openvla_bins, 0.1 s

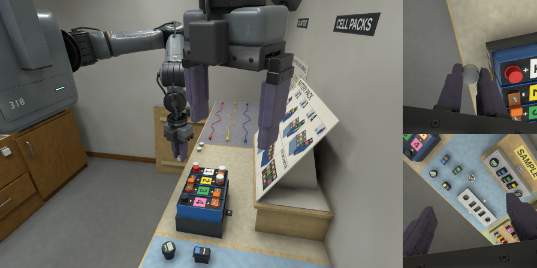R 35 -15 271, 5 86 50, 73 31 -61, 94. L -76 77 785, 2 89 45, 83 24 -51, 22. Base. Camera 563, -2 -89 -45

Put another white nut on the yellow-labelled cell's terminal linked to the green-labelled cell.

128 128 128 128 128 128 255 132 127 120 126 94 112 42 128 128 128
